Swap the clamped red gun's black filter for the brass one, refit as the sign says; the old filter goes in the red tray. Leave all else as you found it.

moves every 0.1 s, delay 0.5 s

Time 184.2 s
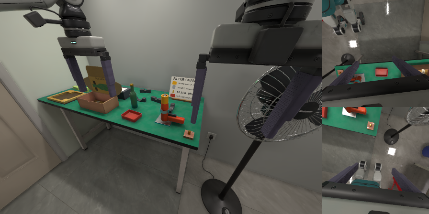C530 R535537294500600500595500468128e589484244 L441538343500600500405500532128e399490283

hold
B502500495
B506500483
B511500468
L502500501 B516499453
R501500500 L502500501 B520499441
R502500500 B522499434
B523499431
B523498433
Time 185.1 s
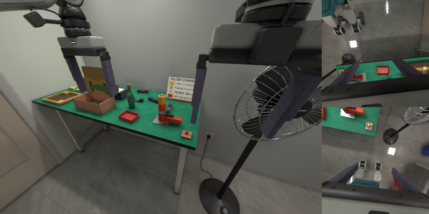C530 R535537294500600500595500468128e589484245 L441538343500600500405500532128e398490282

B521498438
B517499448
B513500461
B508500477
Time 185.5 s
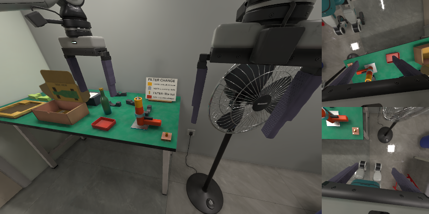C530 R535537294500600500595500468128e588484245 L441538343500600500405500532128e397490280

R499500500
R498500500 L498500499
hold
hold
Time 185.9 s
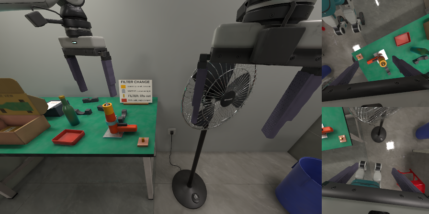C530 R535537294500600500595500468128e588484244 L441538343500600500405500532128e398490281

hold
hold
hold
L492504509500508500460
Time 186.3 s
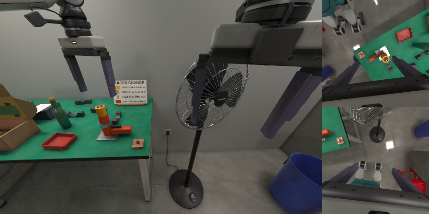C530 R535537295500600500595500468128e589484244 L441538343500600500405500532128e399490283

L484509519500516500460
L479516524500518500460
L480522524500518500460
L487524516500518500478
L494521508501519500500
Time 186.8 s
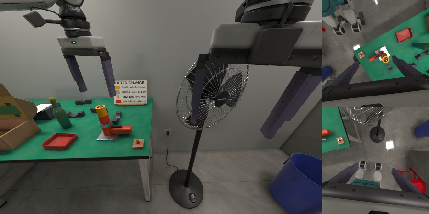C530 R535537295500600500595500468128e589484244 L440539343500600500406500533128e399491284

L499512502501523500500
L500504500501528501500
L500500500500539501500
L500500500500547500500
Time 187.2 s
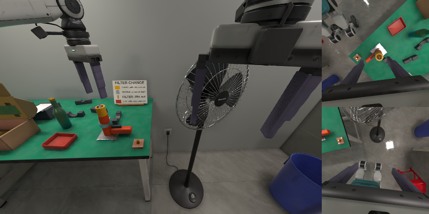C530 R535537295500600500595500468128e589484244 L433545352500600500416501555088e398495288

L500500500500542500500
L500500500500532500500
L500500500500518500500
hold
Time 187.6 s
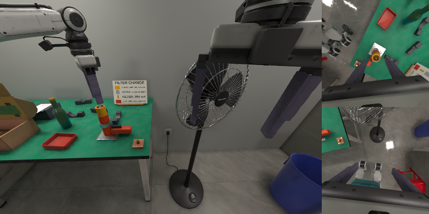C530 R535537295500600500595500468128e589484244 L431551354500600500447500585071e396499290

hold
L500510500500500500488
L499522500
L498528501
